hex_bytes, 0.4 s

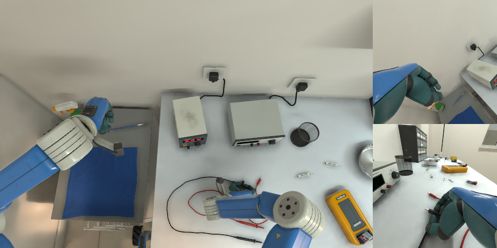R 222 1134 111, 15 81 57, 97 0 -25, 5, tips 18 32 106, 18 61 108, 6 43 74. L -209 670 222, 0 100 0, 3 0 -100, 6, tips 15 -37 123, 21 -57 125, 4 -58 125. Base. Camera 1893, -1 95 31, 100 1 0

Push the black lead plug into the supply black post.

800800800800800800FEA80B8037F78097DF804800800800800800800800800800E99800800800800800800800800800800800800
